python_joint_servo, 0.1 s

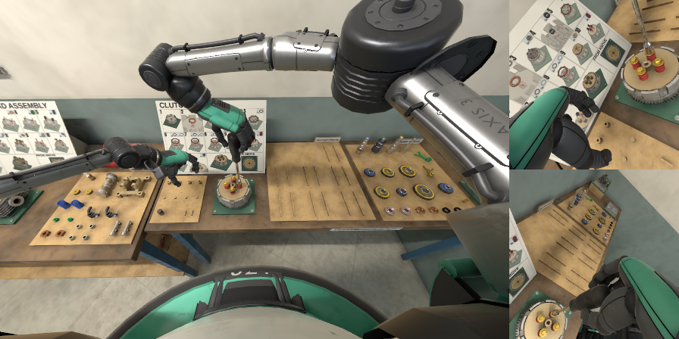R joints 103 -6 -105 70 97 -116 162, 429 35 279, -1 -1 -100, -2 -100 1, 33, tips 15 24 124, 20 71 125, 4 74 126, -13 67 122, -28 69 109. L joints 63 70 -85 111 68 -38 10, 446 216 113, -2 0 -100, -80 60 1, 60, tips 15 -9 124, 23 -84 126, 6 -84 125, -10 -41 66, -21 -39 59. Torso joints 411. Base. Head -3 51. Camera 80 -4 595, 62 -3 -78, -5 -100 0
right.servo_j([1.801, -0.113, -1.828, 1.215, 1.696, -2.023, 2.832])
right.gripper.move(0.033)
right.move_thumb(0.015, 0.024, 0.124)
right.move_index(0.020, 0.071, 0.125)
right.move_middle(0.004, 0.074, 0.126)
right.move_ring(-0.013, 0.067, 0.122)
right.move_little(-0.028, 0.069, 0.109)
left.servo_j([1.095, 1.218, -1.487, 1.938, 1.182, -0.656, 0.171])
left.gripper.move(0.060)
left.move_thumb(0.015, -0.009, 0.124)
left.move_index(0.023, -0.084, 0.126)
left.move_middle(0.006, -0.084, 0.125)
left.move_ring(-0.010, -0.041, 0.066)
left.move_little(-0.021, -0.039, 0.059)
torso.move(0.411)
base.move(0.000, 0.000, 0.000)
head.move(-0.051, 0.888)

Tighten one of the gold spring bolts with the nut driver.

right.gripper.move(0.035)
right.move_thumb(0.015, 0.023, 0.124)
right.move_middle(0.004, 0.072, 0.125)
right.move_ring(-0.013, 0.073, 0.122)
right.move_little(-0.028, 0.074, 0.109)
left.move_ring(-0.010, -0.040, 0.066)
head.move(-0.053, 0.886)
